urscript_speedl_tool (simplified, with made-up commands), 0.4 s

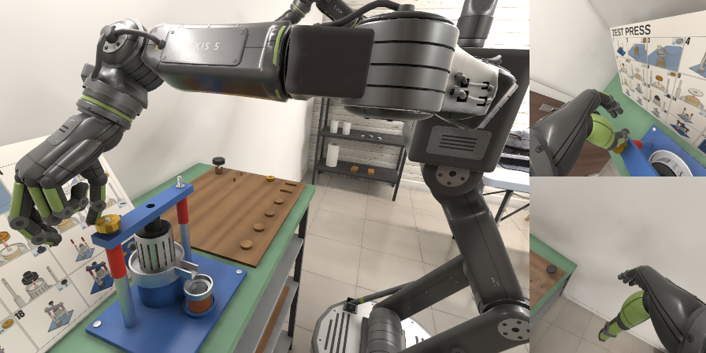R 48 2 1094, 0 100 0, -93 0 37, 96, tips 15 -12 123, 21 106 124, 4 106 125, -13 107 122, -28 104 102. L -233 208 300, 2 100 -1, 66 -1 75, 31, tips 19 -26 124, 24 -73 126, 7 -73 126, -10 -40 66, -21 -39 59. Base. Camera 416, 2 41 91, 100 -4 0

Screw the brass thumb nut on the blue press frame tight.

right: speedl(in_tool([-0.001, -0.004, -0.002, 0.00, 0.00, 0.00]), a=5)
right: rq_move(0)
right: set_thumb([0.000, 0.000, 0.000])
right: set_index([0.000, 0.000, 0.000])
right: set_middle([0.000, 0.000, 0.000])
right: set_ring([0.000, 0.000, 0.000])
right: set_little([0.000, 0.000, 0.000])
left: speedl(in_tool([-0.021, 0.050, -0.002, 0.00, 0.00, 0.00]), a=5)
left: rq_move(158)
left: set_thumb([-0.013, 0.000, 0.000])
left: set_index([0.000, 0.000, 0.000])
left: set_middle([0.000, 0.000, 0.000])
left: set_ring([0.000, 0.000, 0.000])
left: set_little([0.000, 0.000, 0.000])
set_base([0.000, -0.001, 0.000])
